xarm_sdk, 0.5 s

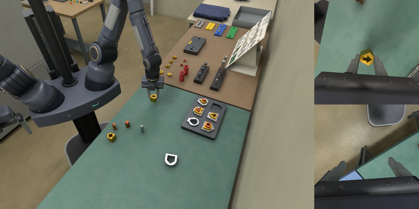R 351 -273 240, 0 0 -100, 0 100 0, 110. L 296 347 68, 0 1 -100, 63 77 0, 35. Base. Camera 950 -57 807, -58 38 -72, 55 83 -1
right.set_servo_cartesian([351.4, -272.8, 239.9, 180.0, -0.1, -180.0])
right.set_gripper_position(850)
left.set_servo_cartesian([295.6, 346.7, 67.6, 179.7, -0.2, 140.8])
left.set_gripper_position(268)
base.move(0.0, 0.0, 0.0)

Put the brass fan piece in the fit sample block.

right.set_servo_cartesian([352.5, -272.6, 239.5, 180.0, -0.1, -180.0])
left.set_servo_cartesian([439.5, 399.5, 90.6, 180.0, -0.2, 127.9])
left.set_gripper_position(0)
base.move(0.1, -0.1, 0.0)
